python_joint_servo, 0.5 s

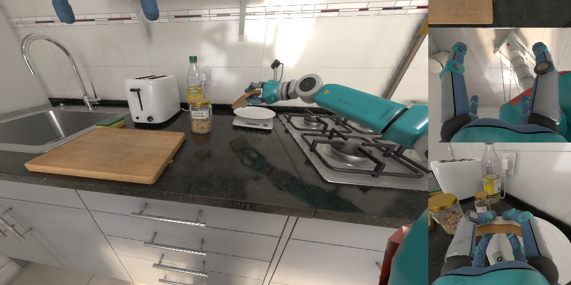R joints 3 47 11 92 -105 26 -74, 554 -536 141, 97 12 -19, -5 -72 -70, 18, tips 0 -17 123, 16 0 123, 0 15 123, -15 0 122. L joints 109 21 -67 89 -72 96 2, 351 -49 305, 0 0 -100, 0 -100 0, 126, tips 0 73 123, 73 0 123, 0 -73 123, -73 0 123. Torso joints 534. Camera 149 -55 255, 70 -52 -48, -60 -80 0
right.servo_j([0.049, 0.815, 0.193, 1.606, -1.834, 0.448, -1.286])
right.gripper.move(0.018)
right.move_thumb(0.000, -0.017, 0.123)
right.move_index(0.016, 0.000, 0.123)
right.move_middle(0.000, 0.015, 0.123)
right.move_ring(-0.015, 0.000, 0.122)
left.servo_j([1.894, 0.369, -1.174, 1.549, -1.248, 1.676, 0.042])
left.gripper.move(0.126)
left.move_thumb(0.000, 0.073, 0.123)
left.move_index(0.073, 0.000, 0.123)
left.move_middle(0.000, -0.073, 0.123)
left.move_ring(-0.073, 0.000, 0.123)
torso.move(0.534)

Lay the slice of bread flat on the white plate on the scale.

right.servo_j([0.318, 0.804, 0.198, 1.148, -1.581, 0.477, -1.675])
right.gripper.move(0.017)
right.move_thumb(0.000, -0.017, 0.122)
right.move_ring(-0.015, 0.000, 0.123)
left.servo_j([1.893, 0.369, -1.174, 1.550, -1.249, 1.675, 0.042])
